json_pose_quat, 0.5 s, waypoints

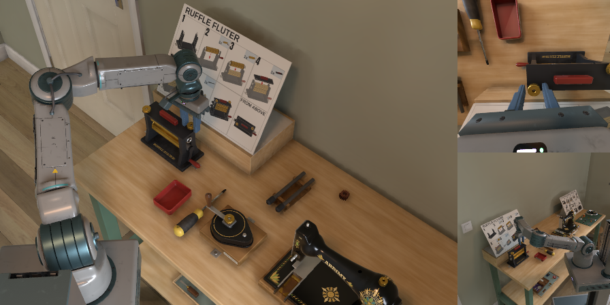R 530 -275 147, -1 0 -100, 67 74 0, 35. Base. Camera -594 -313 1305, 66 -4 -75, -6 -100 0
{"arm": {"position": [0.530, -0.275, 0.147], "rotation": [0.003, -0.359, -0.933, 0.001], "gripper": 0.035}, "base": [0.000, 0.000, 0.000]}

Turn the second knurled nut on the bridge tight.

{"arm": {"position": [0.529, -0.276, 0.147], "rotation": [0.003, 0.190, -0.982, 0.002]}}
